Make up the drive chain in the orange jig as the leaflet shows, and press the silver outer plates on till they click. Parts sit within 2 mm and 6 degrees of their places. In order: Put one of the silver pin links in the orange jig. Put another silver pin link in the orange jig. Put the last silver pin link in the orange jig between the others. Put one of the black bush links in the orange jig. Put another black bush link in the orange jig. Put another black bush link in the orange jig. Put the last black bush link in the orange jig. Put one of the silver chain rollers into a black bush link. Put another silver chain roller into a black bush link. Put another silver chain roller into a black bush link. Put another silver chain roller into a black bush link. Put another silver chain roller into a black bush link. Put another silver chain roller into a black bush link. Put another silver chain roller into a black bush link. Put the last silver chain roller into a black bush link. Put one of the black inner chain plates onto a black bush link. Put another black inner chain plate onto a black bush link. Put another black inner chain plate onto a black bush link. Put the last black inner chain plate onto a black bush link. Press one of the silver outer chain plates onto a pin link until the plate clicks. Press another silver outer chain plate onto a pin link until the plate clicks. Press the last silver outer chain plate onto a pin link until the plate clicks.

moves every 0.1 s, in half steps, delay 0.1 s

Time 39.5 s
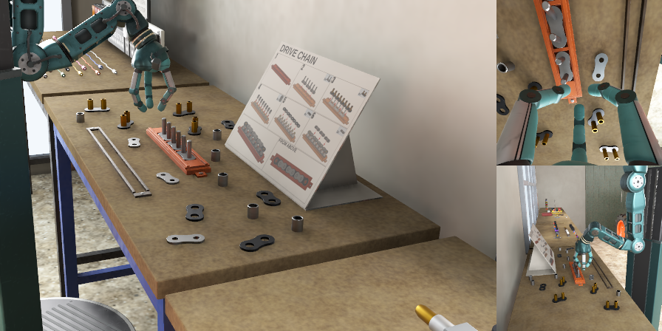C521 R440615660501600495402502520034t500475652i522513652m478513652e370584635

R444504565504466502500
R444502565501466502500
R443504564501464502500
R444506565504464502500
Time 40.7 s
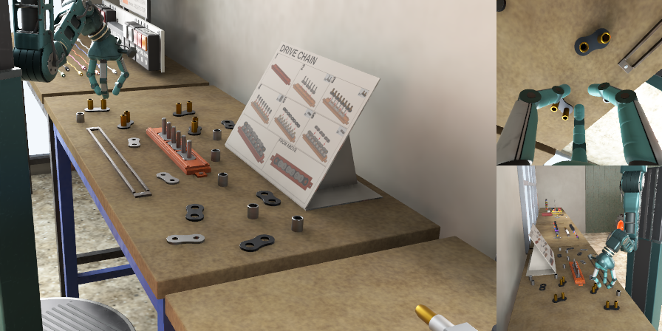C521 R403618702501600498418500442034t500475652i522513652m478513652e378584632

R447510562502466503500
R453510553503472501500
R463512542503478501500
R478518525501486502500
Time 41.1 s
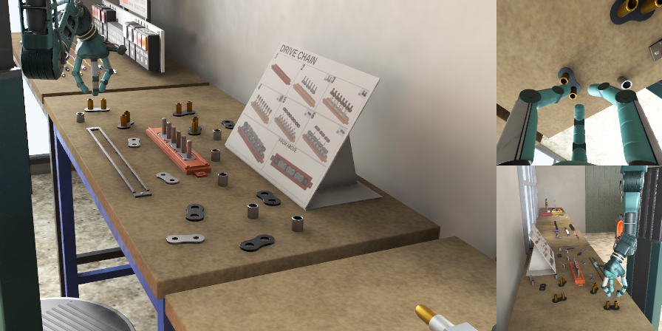C521 R391621715501600499435500424034t500475652i522513652m478513652e380585640

R490520511501492502500
R497512502
R500504500
R500500500
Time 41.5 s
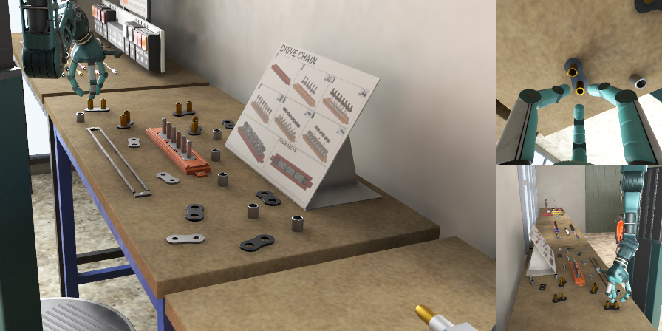C521 R388624719500600500441500419034t500475652i522513652m478513652e380585641

hold
R500502500t500502500i498499500m502499500
R500514500t500504500i496498500m504498500
R502526499m504498500
R501526497t500504500i496498500m504498500
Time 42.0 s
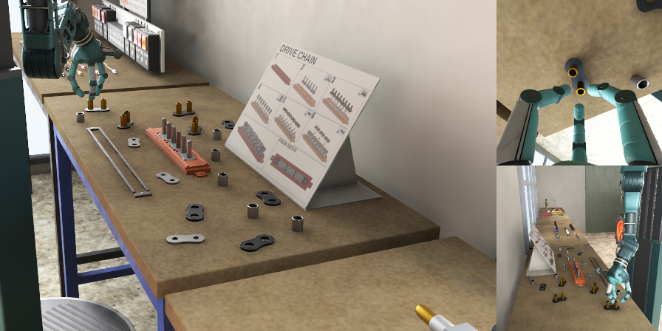C521 R388625719500600500441500419030t500477652i520512652m480512652e380585641

R502520499t500504500i496498500m504498500
R500512500t500504500i496498500m504498500
Rt500504500i496497500m504498500
Rt500504500i496497500m504497500
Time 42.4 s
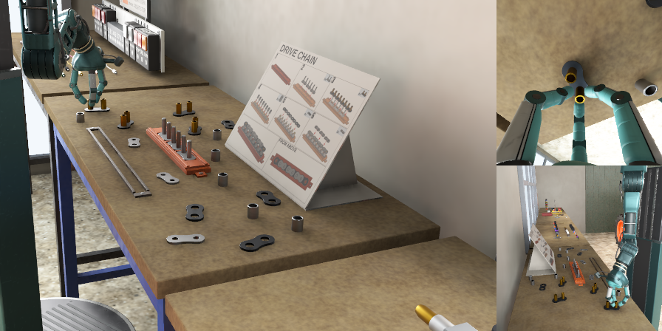C521 R388630719500600500441500420020t500482652i516509653m484509652e380585640

Rt500504500i495497500m504497500
Rt500504501i499500500m505497500
Rt500502498i495497497m505497497
Rt500509495i487492492m512493492
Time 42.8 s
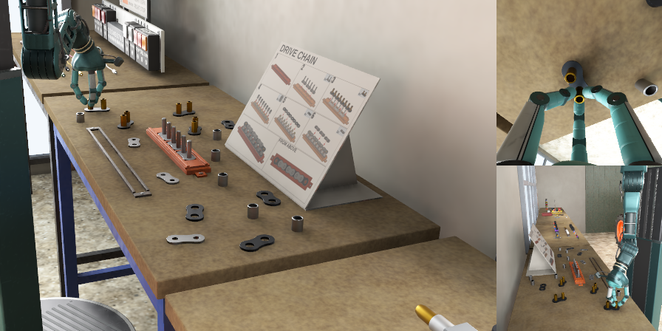C521 R388630719500600500441500420013t500486653i513508653m487507654e380585640

Rt500511493i483490490m515491490
hold
R500498500i485491491m513492492
R500488500
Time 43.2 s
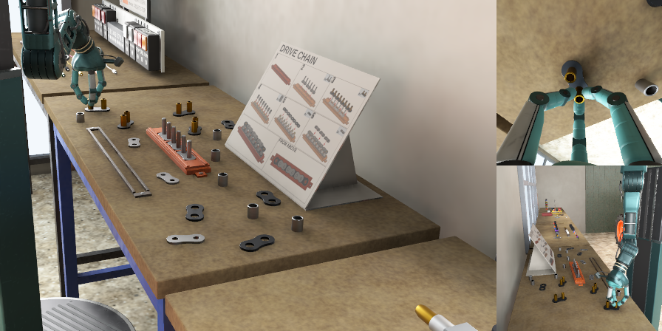C521 R388630719500600500441500420011t500486652i512507652m489506652e380585640

R500478500
R500466500
R500460500
R500472500t500512494i483490489m515491491
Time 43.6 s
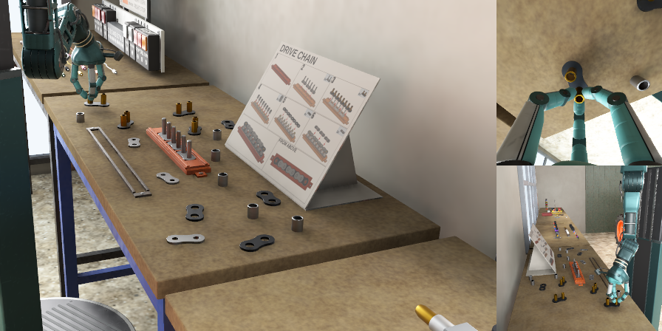C521 R388625719500600500441500420011t500486652i512507652m489506652e380585640

Rt500514492i481488487m517490489
R500500500t500516492i479487486m519489488
Ri479487486
R502498499499502498500i479487486
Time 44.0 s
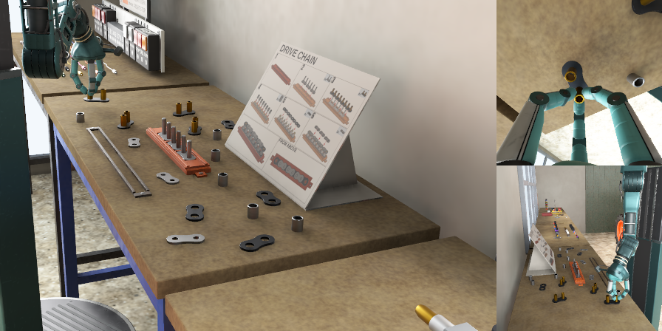C521 R388622719500600500441500420010t500486652i512507652m490506651e380585641

R513492490499510498500i479487486
R526484477500518500500
R542482462500526500500
R554482450497536499500
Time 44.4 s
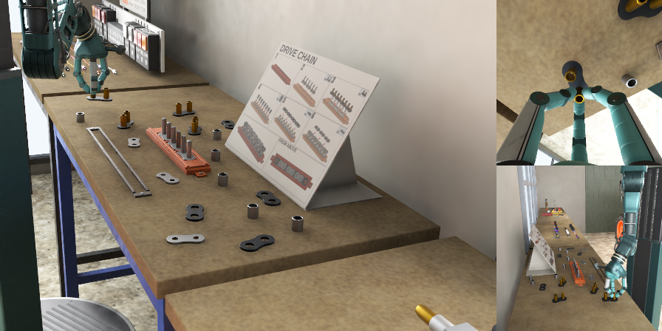C521 R392620715500600500433500426010t500486652i512507652m490506651e380585641

R563482439497544499500t500516491i480487486m518489488
R574482433497550499500i480487486
R577484431496552498500i480487486
R576484429495552496500i480486486
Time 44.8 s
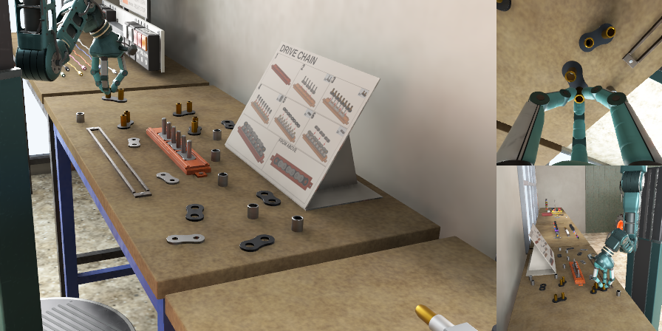C521 R407616702499600498412499453010t500486652i512507652m490506651e379584635

R578484428497552495500i480486486
R579486430498552497500i480486486
R579488430496552498500i480486486
R579488430495552496500i480486486
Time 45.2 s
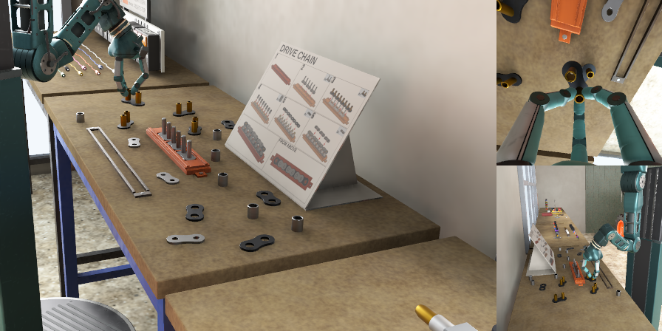C521 R424613686500600497400500490010t500486652i512507652m490506651e376584634

R577490431497552495500i480486486
R574492433497550495500i480486486
R564496441495542496500i480486486
R553500453496534498500i480486486
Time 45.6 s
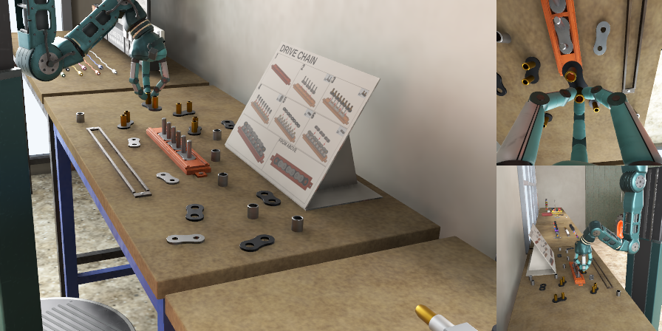C521 R440612671501600495404502528010t500486652i512507652m490506651e378585639

R534510472498522497500i480486486m518490489
R516518488498510497500i480486486
R505514497i480486486
Ri480486486
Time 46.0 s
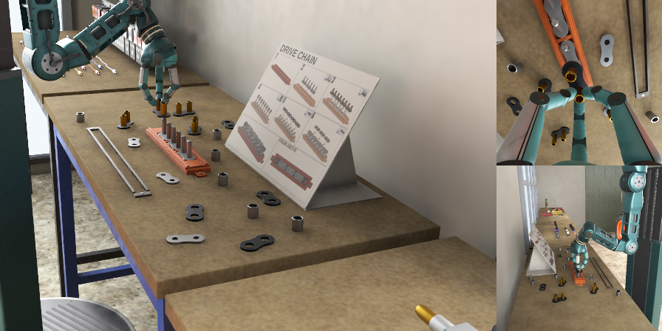C521 R446614666501600494409503541010t500486652i512507652m489506652e381585641

R500500500500500500500i480485486
R500498500i480485486
Ri480485486
R500502500497502499500i480485486
R502504499i480485486
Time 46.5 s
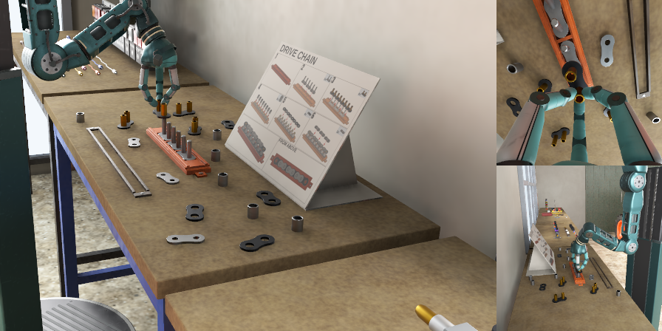C521 R446614666501600494409503541010t500486652i512507652m489506652e380585641

R502506499t501516491i480485486
R500506500t501516491i481485486
R500510500t501516491i481485486
R500516500t501516491i481485486
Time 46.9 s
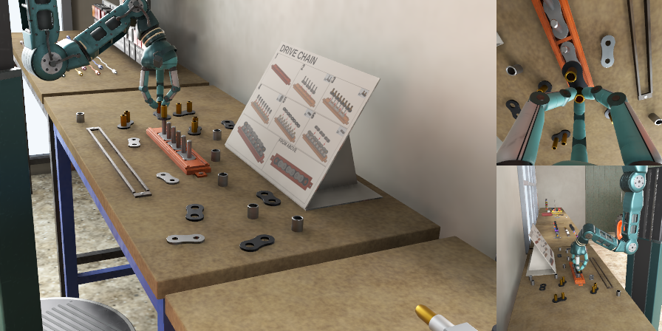C521 R446616666501600493409504542010t500487652i512507652m489506652e380585641

R500524500t501516491i481485486
R498530501t501516491i481485486
R500532500500498500500t501516491i481485486m517490489
R500528500t501516491i481485486
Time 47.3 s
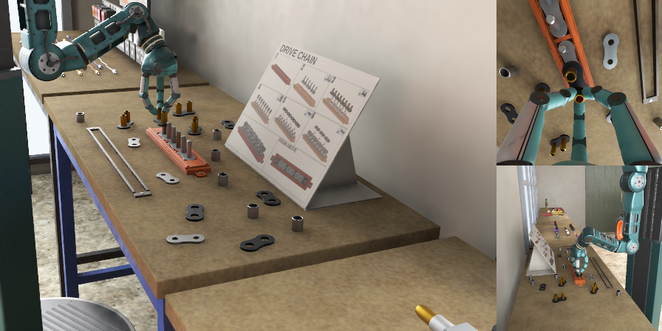C521 R446621666501600493409504542010t500487652i512507652m489506652e379585640

R500520500t501516491i481485486
R500512500t501516491i481484486
R500508500t501516491i481484486
Rt501516491i481484486
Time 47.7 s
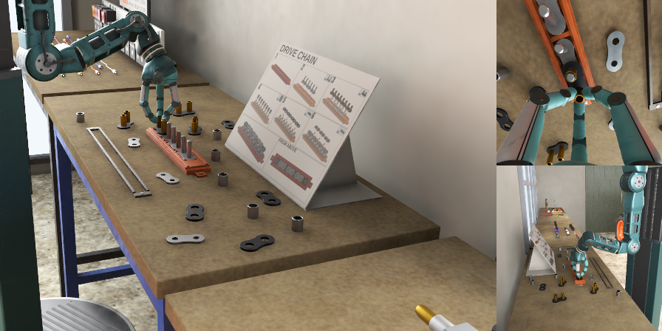C521 R446626666501600493409504541010t500487652i512507652m489506652e378584639

R500502500t501516491i481484486
Rt501516491i481484486
Rt501516491i481484486
Rt501516491i481484486
Rt501512493i485488490m513492492
Rt500504498i495496497m505497498
R500500500t500499500i501500500m499500500
Rt500499500
R500496500t500499500i501501500m499501500
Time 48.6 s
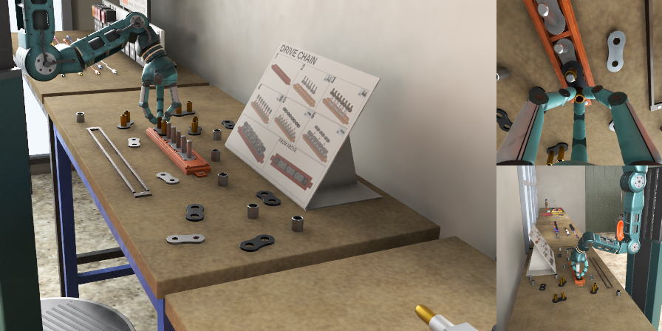C521 R446626666501600493409504541013t500485652i513508653m488507652e378584639

R500484500t500498500i502501500m498501500
R501470502500502500500t500494500i505503500m494503500
R505456504500506500500t500491500i507504500m491505500
R513452509502510499500
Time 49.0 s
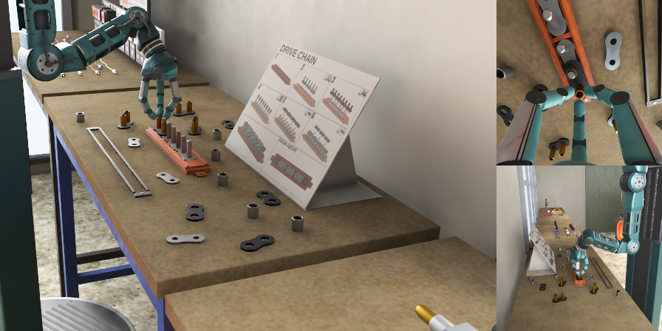C521 R446622666501600493409504542021t500480652i517510653m485509652e378585640

R526466519502520499500
R537486529503528501500i502501500
R542498533504532500500
R542504530504532500500
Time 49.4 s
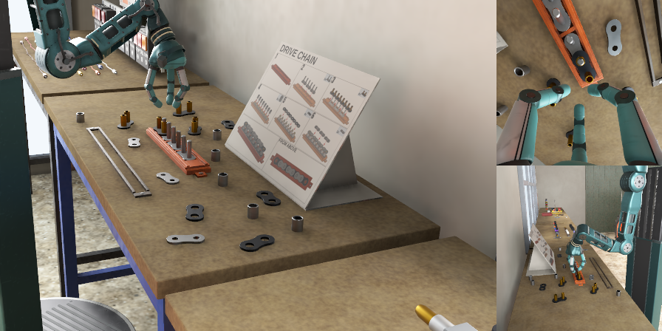C521 R452616671501600495417503556033t500475652i521512653m479512652e387584646

R541508528504532500500
R540510529503532498500
R540512529503532498500
R537516529503530501500
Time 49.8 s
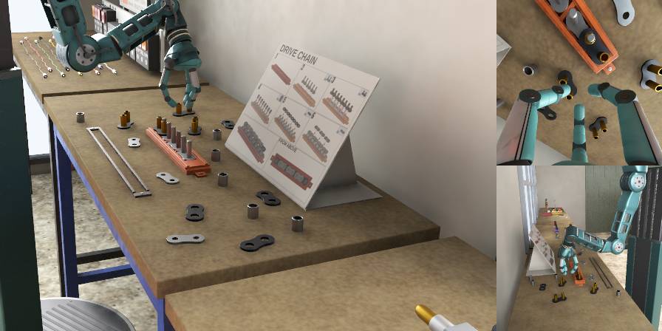C521 R461617677500600498434502575034t500475652i522513653m478512652e398582654

R535518525503526501500
R527518521503522501500
R515522512503514501500
R505522504
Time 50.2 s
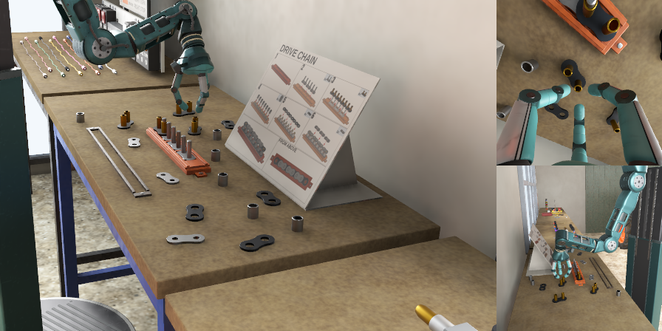C521 R468622682499600499449500586034t500475652i522513653m478512652e406578660

R503514501
hold
R500500500
hold
R500502500t500502501i497498500m502499501
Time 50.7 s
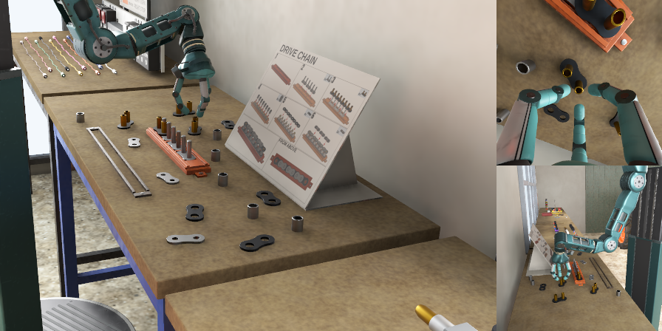C521 R469624683499600500450500586034t500475652i522513653m478512652e407578660

R499514498t500504501i495497500m504498501
R501526497t500505500m504498500
R501526497t500506500i495497500m505497500
R500518500501502497500t500506500i495497500m505497500
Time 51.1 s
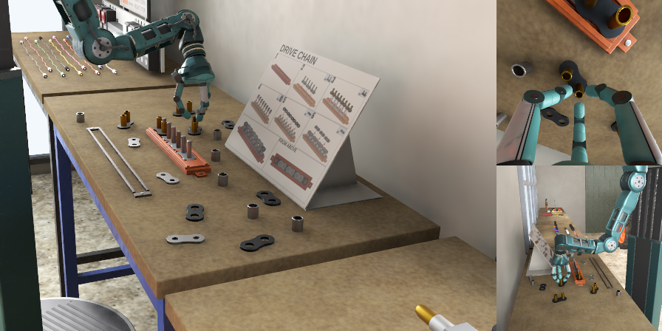C521 R469628682499600500450500586025t500479653i517510653m482511653e407578660

R500510500t500505500i495497500m505497500
R500504500500500500500t500506500i495497500m505497500
Rt500503500i499499500m505497500
Rt500500499m505497499
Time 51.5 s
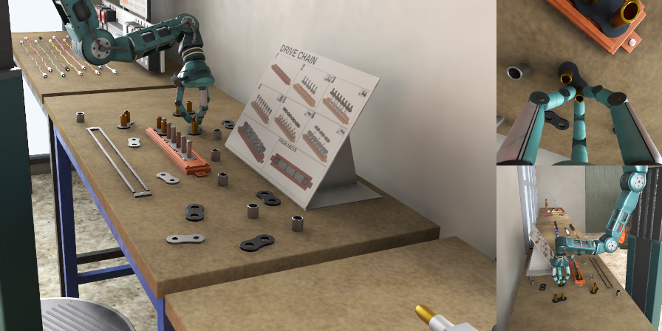C521 R469630682500600500450500587014t500485653i513508653m487507653e406578660

Rt500505498i494496497m505497497
Rt500512495i486492492m512493493
Rt500515493i482489489m515491490
hold
Ri483490490
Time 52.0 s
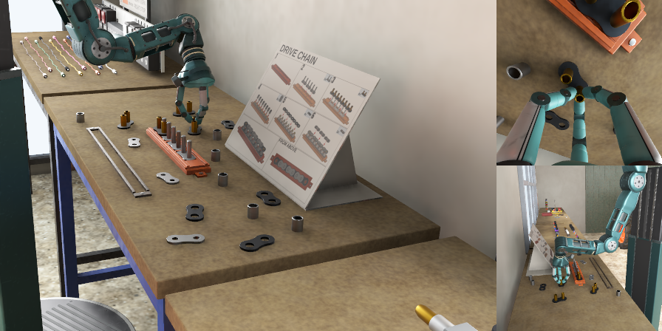C521 R469630682500600500450500587011t500486653i512507653m489506653e406578660

R500498500
R500490500
R500478500
R500466500
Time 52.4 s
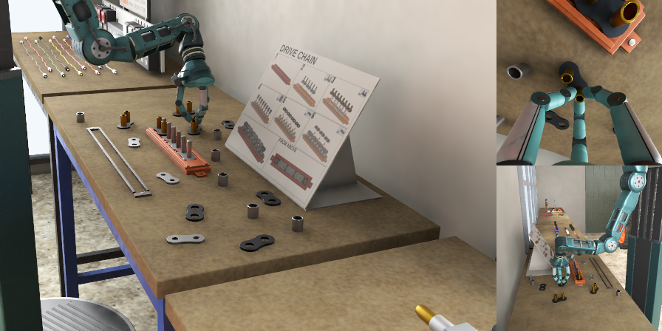C521 R469629682500600500450500587010t500486653i512507653m489506652e406578660

R500460500
R500472500t500515492i481488488m516491490
Rt500517491i479487486m518490488
Rt500518490i477486485m520489487
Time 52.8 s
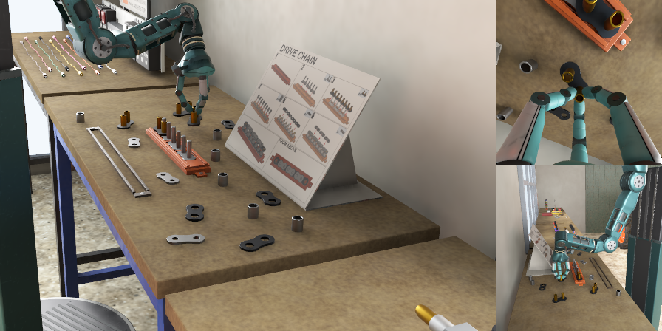C521 R469622682500600500450500587010t500486653i512507653m490506652e407578660

Ri477486485
R499498498i477486485
R499490484500496500500i478486485
R501484464497492499500
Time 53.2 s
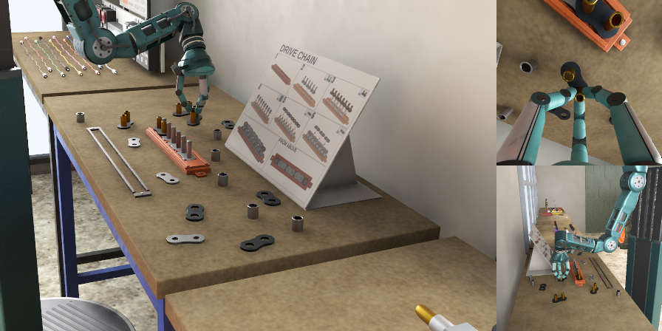C521 R469622682500600500450500587010t500486653i512507653m490506652e407578660

R502480442497488499500i478486485
R500480425497484499500i478486485
R500480410497482499500i478485485
R500480398496480500500i478485485
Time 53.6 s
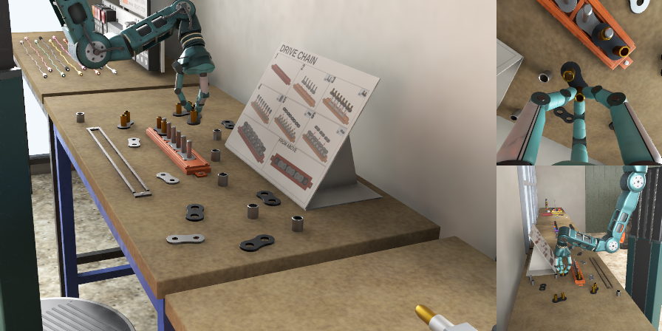C521 R469618671501600499443501582010t500486653i512507653m490506652e404580654

R500480394496478500500i478485485
R502482393494478499500i478485485
R503484395494478499500i478485485
R502486393494476501500t501519490i478485485m519490488
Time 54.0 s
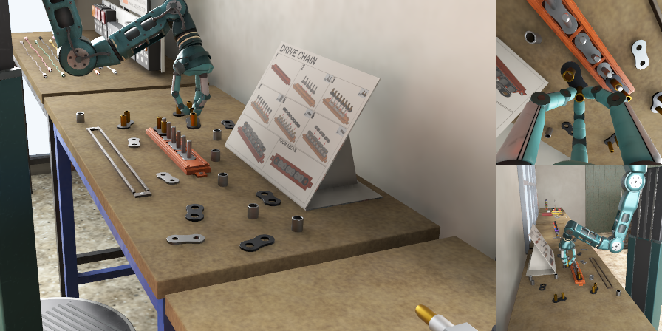C521 R469614648501600497430503572010t500486653i512507653m490506652e398582646

R501488396494476501500i478485485
R500490398494478499500i478485485
R502492412494482499500i478485485
R500498429496486500500i478485485
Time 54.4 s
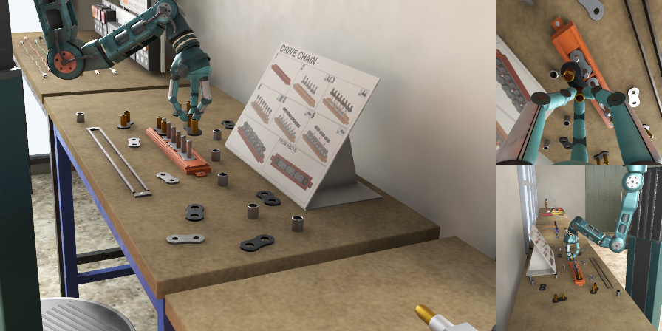C521 R470612625501600494419505558010t500486653i512507653m490506652e395583640

R501510457498492501500t501519490i478484485
R500518481498496501500t501519490i478484485
R500514496t501519490i478484485
R499504498499500498500t501519489i478484484
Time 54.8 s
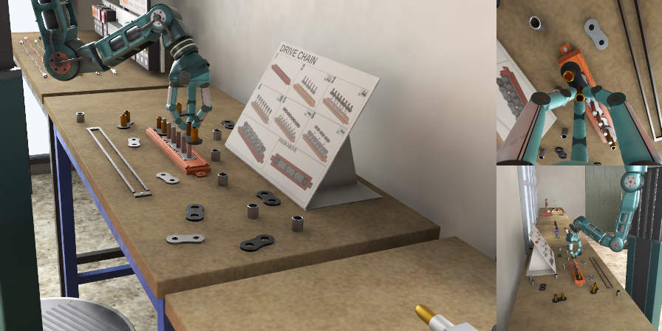C521 R470613614501600492415505552010t500486653i512507653m490506652e395583638

Rt501519489i478484484m518490488
Rt501519489i478484484
Ri478484484
R499500503496498500500i478484484
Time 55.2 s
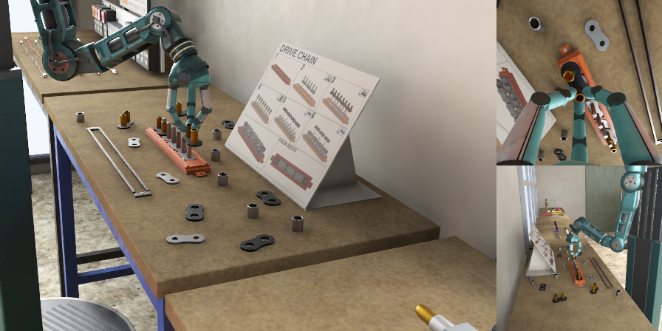C521 R470614614502600492415506552010t500487653i512507653m490506652e394583638

R500502504494496501500t501518489i478484484
R501504502t501518489i479484484
R500508500t501518490i479483484
R500512500t501518490i479483484
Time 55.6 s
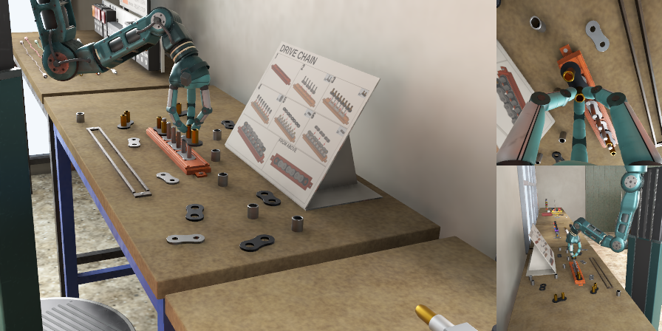C521 R470615614501599489414507551010t500487652i512507653m490506652e394583639

R500516500t501518490i479483484
R500522500500498500500t501518490i479483484
R498530501t501518490i479483484
R498532501t501518490i479483484m518490489
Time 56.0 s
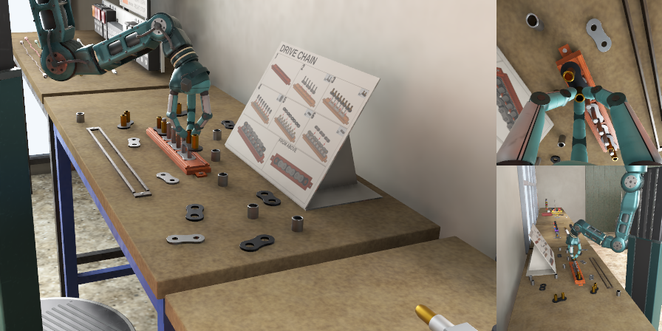C521 R470618614501599489414506550010t500486652i512507653m490506652e392584639

R500528500t501518490i479483484m518490489
R500520500t501518490i479483484m518490489
R499512498t501518490i479483484m518490489
R500506500t501518490i479483484m518490489
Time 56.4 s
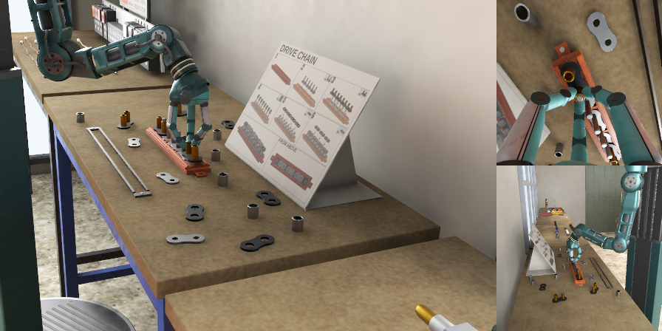C521 R470625614501599489414506550010t500486652i512507653m490506652e391584639

R500504500t501518490i479483484m518490489
R500502500t501518490i479483484m518491489
Rt501518490i479483484
Rt501518490i479483484m518491489
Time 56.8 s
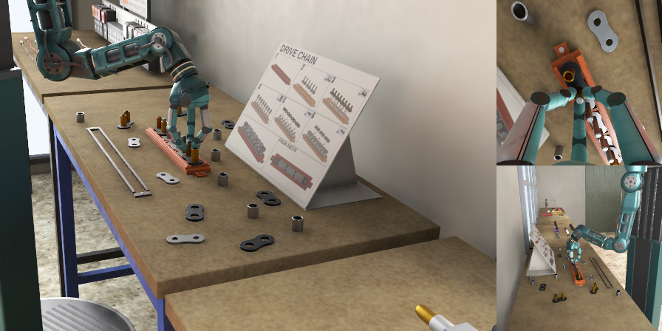C521 R470626614501599489414507550010t500486652i512507653m490506652e390584639

Rt501518490i479483484m518491489
R500500500t501514493i483487489m513493492
Rt500505498i494495497m505497498
Rt500499500i501500500m499500500
R500498500t500499500
R500494500t500499499i501501499m499501499
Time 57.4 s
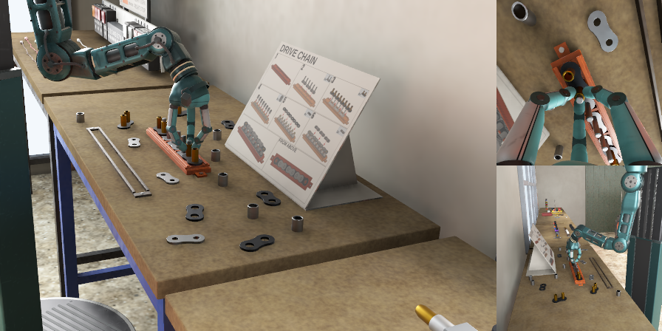C521 R470626614501599489414507550013t500484653i514508653m489507652e390584639

R500480500t500498499i502501499m498501499
R500466504500498500500t500495500i505503500m494503500
R498462523500494500500t500491500i508505500m490506501
R495464548501490502500m492505501
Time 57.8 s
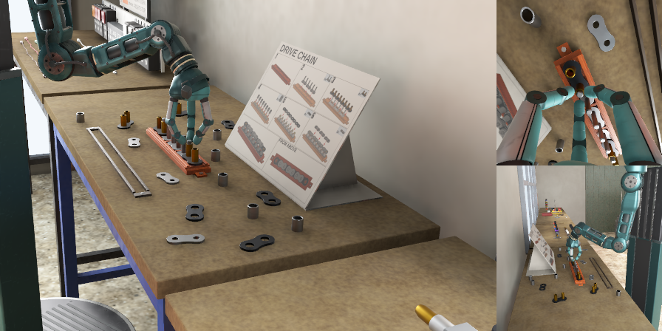C521 R470621615502599489413507549021t500480653i517510653m485509652e391584639

R493476575502484503500i504502500
R492488597502478503500
R491496607504476502500
R491498610504476502500
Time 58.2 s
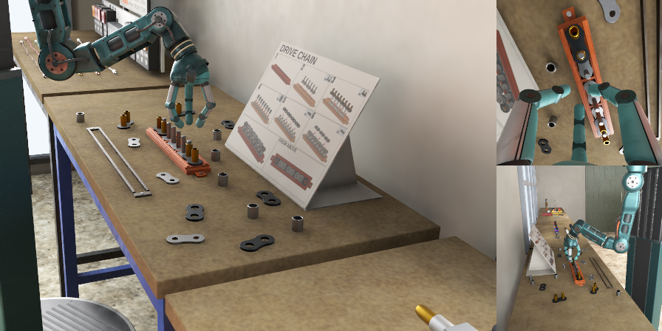C521 R469616632502600490407505537034t500475652i522513653m479512653e390584641

R492498609504476502500
R491498607505474504500
R492500609505474504500
R492502609504476502500
